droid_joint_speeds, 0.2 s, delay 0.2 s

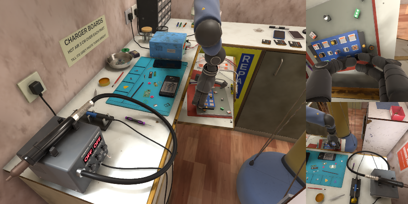R joints 72 52 -110 116 -70 -30 107, 545 -335 791, 3 -13 -99, 69 72 -7, 0, tips 0 -12 158, 15 12 161, -15 6 158. Torso joints 853. Base. Camera 943 228 1382, -21 -72 -66, -95 31 -4

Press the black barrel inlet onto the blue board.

[0.01, 0.00, 0.01, 0.01, -0.02, 0.01, 0.01, 0.99, 0.000, -0.026, 0.009, 0.000, 0.045, 0.018, 0.000, 0.008, 0.001, -0.001, 0.000, 0.000, 0.00]
